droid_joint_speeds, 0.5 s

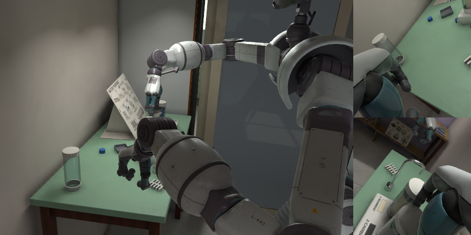R joints 103 64 -90 105 116 -61 -58, 627 -254 204, -1 0 -100, 2 100 0, 39, tips 21 17 153, 21 99 155, 9 54 93. L joints 36 60 -24 129 55 -67 15, 561 250 134, 0 0 -100, -85 53 0, 18, tips 24 -31 133, 25 -86 136, 9 -54 93. Torso joints 497. Base. Camera 315 1028 663, 15 -93 -34, -98 -18 6

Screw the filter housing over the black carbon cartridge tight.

[0.06, -0.43, -0.05, -0.39, 0.13, -1.04, -1.51, 0.67, 0.000, 0.000, 0.000, 0.000, 0.000, 0.000, 0.000, 0.000, 0.000, -0.01, 0.00, 0.00, 0.00, 0.00, 0.00, 0.00, 0.85, 0.000, 0.000, 0.000, 0.000, 0.000, 0.000, 0.000, 0.000, 0.000, 0.002, 0.000, 0.000, 0.000]
